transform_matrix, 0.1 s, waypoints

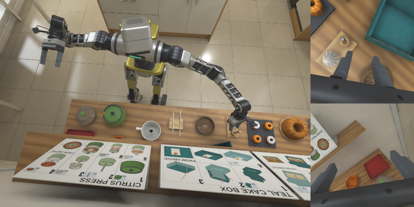R 308 -385 488, 94 2 -33, -9 -94 -32, 110. L 326 689 169, 36 20 -91, 60 -80 6, 40. Base. Camera 627 251 1222, -31 -8 -95, -24 97 0
right matrix: 0.316 -0.092 0.944 0.308 -0.332 -0.943 0.019 -0.385 0.888 -0.320 -0.329 0.488; gripper: 0.110
left matrix: 0.715 0.600 0.360 0.326 0.569 -0.798 0.200 0.689 0.407 0.062 -0.911 0.169; gripper: 0.040
base: 0.000 0.000 0.000

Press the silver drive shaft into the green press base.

right matrix: 0.317 -0.093 0.944 0.307 -0.332 -0.943 0.019 -0.386 0.888 -0.320 -0.329 0.488
left matrix: 0.692 0.652 0.311 0.321 0.602 -0.758 0.250 0.723 0.399 0.014 -0.917 0.151
